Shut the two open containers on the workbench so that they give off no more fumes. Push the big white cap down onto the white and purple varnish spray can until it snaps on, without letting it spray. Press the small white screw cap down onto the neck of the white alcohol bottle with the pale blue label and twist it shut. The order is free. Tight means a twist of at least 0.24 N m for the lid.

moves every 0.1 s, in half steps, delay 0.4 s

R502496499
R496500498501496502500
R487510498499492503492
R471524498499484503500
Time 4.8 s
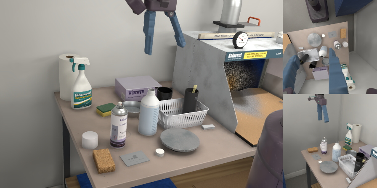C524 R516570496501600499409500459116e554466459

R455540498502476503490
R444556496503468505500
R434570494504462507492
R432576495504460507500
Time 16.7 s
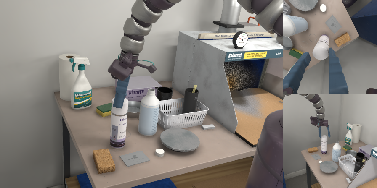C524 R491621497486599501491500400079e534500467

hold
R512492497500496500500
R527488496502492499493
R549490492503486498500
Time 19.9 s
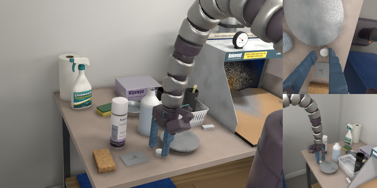C524 R540673490500600499565499424053e550537481

R502498499500500500472
hold
R499498498
hold
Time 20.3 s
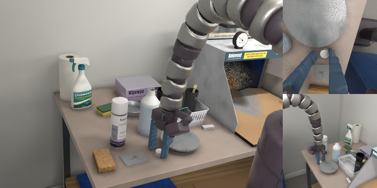C524 R540674491500600500565500424053e550538481

hold
hold
R502484499500496500500
R500470500500490500500
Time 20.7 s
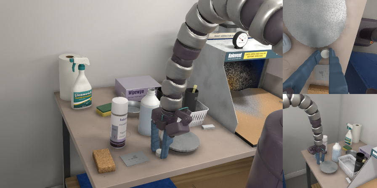C524 R540674491500600500565500424034e550538481

R501448502500482500500
R502428508500476500500
R498408517500470500500
R496400521497466499500
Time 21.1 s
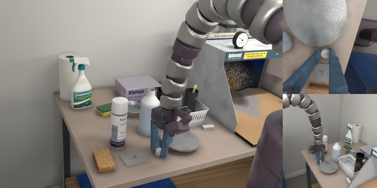C524 R539672491500600500567500426034e550535481

R495396526499464498500
R494396534499464498500
R492400542499464498500
R489406548499464498500
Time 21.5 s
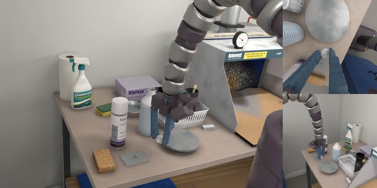C524 R539654495499600501582501442034e555519481

R485412557501464497500
R484418567501464497500
R483430575501462497500
R482440580502464499500
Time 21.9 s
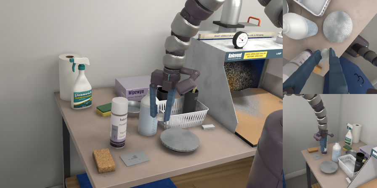C524 R537633503499600500594501467034e562504480

R481458578502468499500
R481474571502472499500
R485486553504480500500
R491494533503486501500
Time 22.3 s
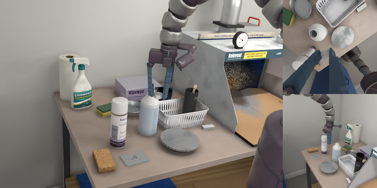C524 R533617520499600499600500494034e558501482

hold
R501498502
hold
hold
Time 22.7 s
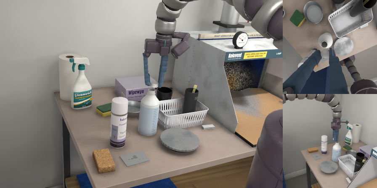C524 R530614532500600499599500510034e551506485

hold
hold
R507508508516500507500e521496481
R509520516530500515500e553488471
R507524512534500519500
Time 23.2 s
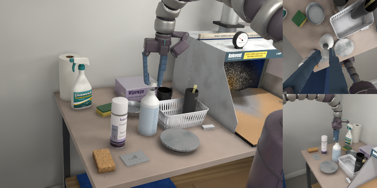C524 R530614533500600500599500511034e551506486

R502520511533500520500
R493514504521498516500
R491510501
R497506502
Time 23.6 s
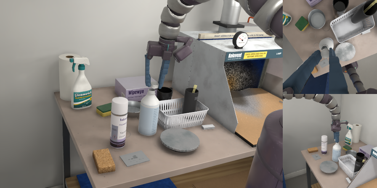C524 R532618536492598516599506511034e561504482

R498502504
R497498502
R498498504
R498500504
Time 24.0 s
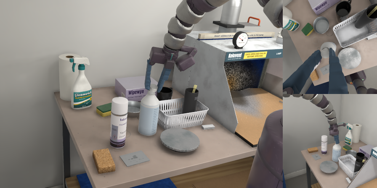C524 R530622537485596525598512513034e566506481

R500502504
R504502502492500493500
R506502499480500486500
R499500498474500483500
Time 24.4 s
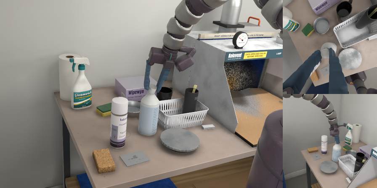C524 R529622538485596525598512513034e565506482

R496498498474500483500e430542531
R496502493479500487500
R498506489484500493500e473534525
R501502495493500495500
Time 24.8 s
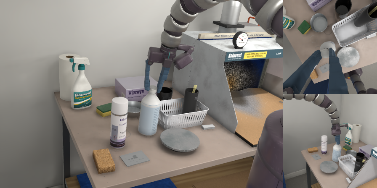C524 R530623538493599512599506511034e556510485

hold
hold
hold
R502502496
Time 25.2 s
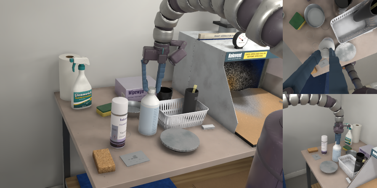C524 R530624538500600500599500511034e549516489

R502504496499504503500
R503506494499520503500
R502508492498540501500
R500508488498560501500
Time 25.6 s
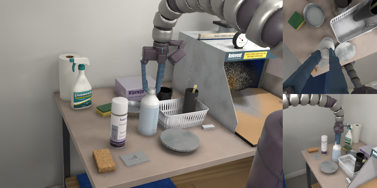C524 R530624537501600500599499511034e548517489

R501508486499574503500e493518483
R501508486499582503500e490526478
R496508486500584500500
R495508487500584500500
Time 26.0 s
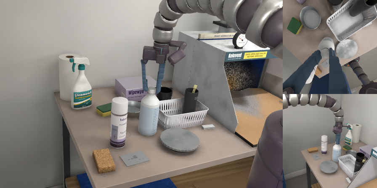C524 R529624536500600500599500483034e548517488

R496508489500584500500e482534478
R496508489498582501500e485536483
R492508491500584500500e486532485
R492508493500584500500e483534487
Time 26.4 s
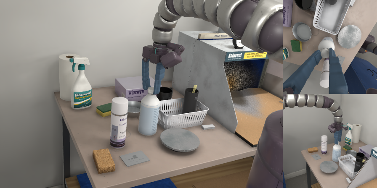C524 R528624534500600500570500429034e545521483

R494508494498584501500
R493508495498584501500
R490508499498584501500
R493508500498584501500
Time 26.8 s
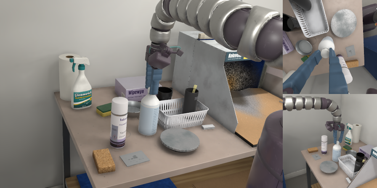C524 R526624532500600500515500401034e542527479

R494508501498584501500
R494508501498582501500
R493508504498584501500
R496508505497584502500
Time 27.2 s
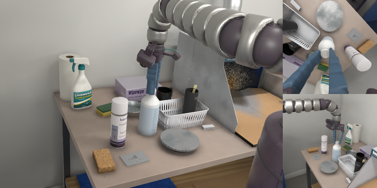C524 R523624533500600501454501411034e540531478

R498510508498584504500e505498520
R500508507498584504500e508498521
R501508506499582503500
R502508508499584503500
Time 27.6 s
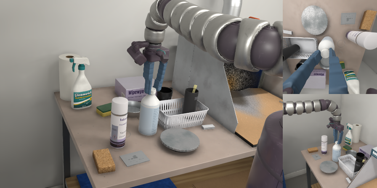C524 R521624535501600501411501455034e538533480

R502510508498584504500
R505510509498584504500
R508510507499582503500
R507510505499570503500
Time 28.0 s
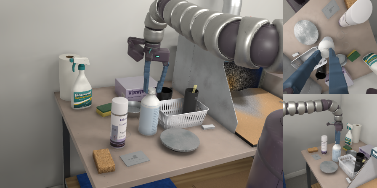C524 R521624537501600501401501516034e539533482

R505510501499552503500
R503508498498528501500
hold
hold
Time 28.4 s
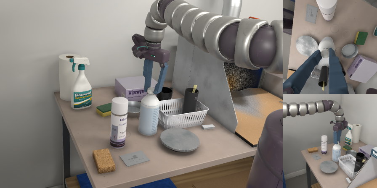C524 R522624540500600500426500567034e540535485

hold
R505512497499518503500
R506514499499532503500
R506514499499538503500
